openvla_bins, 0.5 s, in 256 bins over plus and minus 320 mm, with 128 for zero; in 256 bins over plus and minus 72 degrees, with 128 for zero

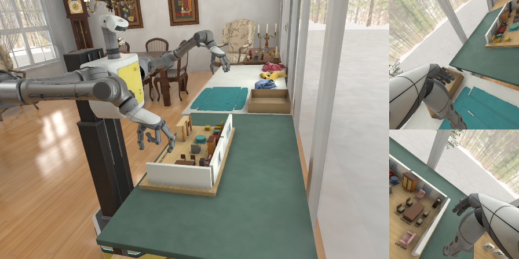R -129 57 885, 7 91 41, 96 4 -26, 84, tips 10 1 134, 25 100 135, 7 101 135, -11 43 71. L 158 -399 1738, 8 91 41, -71 -24 66, 104, tips 9 10 133, 25 -112 135, 7 -113 135, -11 -113 131. Base. Camera 596, -8 -91 -41

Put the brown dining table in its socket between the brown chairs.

done
